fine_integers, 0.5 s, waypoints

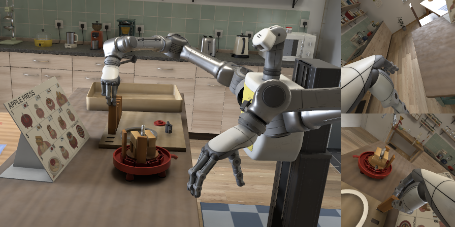R 653 -127 191, 0 0 -100, 10 100 0, 6, tips 17 38 134, 25 60 135, 6 60 136, -11 47 60. L 343 574 212, 0 0 -100, -94 -34 0, 104, tips 9 10 133, 25 -112 135, 6 -113 135, -11 -113 131. Camera 508 1340 625, -6 -95 -31, -100 4 6
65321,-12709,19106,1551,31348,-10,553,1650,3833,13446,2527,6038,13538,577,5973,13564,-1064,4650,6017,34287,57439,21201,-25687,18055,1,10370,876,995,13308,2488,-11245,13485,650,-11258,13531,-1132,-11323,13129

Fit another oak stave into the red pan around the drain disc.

62080,-1738,24821,4675,31010,143,0,1751,6034,12645,2342,5019,13150,568,4914,13043,-1062,4644,6011,34252,57469,21183,-25691,18057,-9,10370,876,995,13308,2488,-11244,13485,650,-11257,13531,-1132,-11323,13129
